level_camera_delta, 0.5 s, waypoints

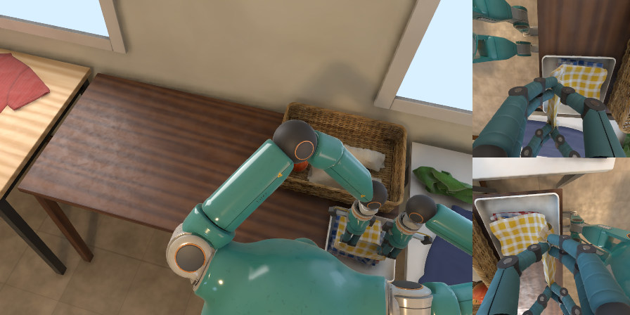R 452 1125 478, -9 100 -4, -29 -6 -96, 0, tips 0 -12 145, 12 2 146, -12 2 147. L 346 1118 511, -5 100 -4, 30 6 95, 0, tips 0 11 144, 12 1 145, -12 -2 146. Base. Camera 2050, 1 81 58, 100 -2 0

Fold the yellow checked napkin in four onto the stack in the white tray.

R507541520510500497500t500506498i500497498m500496498 L508541520511501496500t500496498i500501499m500504498 B500500500
